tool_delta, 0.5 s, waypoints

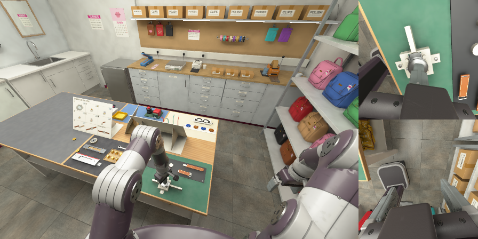R 458 622 265, 0 100 0, 100 0 -7, 94. L -93 830 397, 0 100 0, 65 0 76, 0. Base. Camera 875, 0 64 77, 100 0 0

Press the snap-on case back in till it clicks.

R503500500500500500500 L500500486501500500538 B500500500
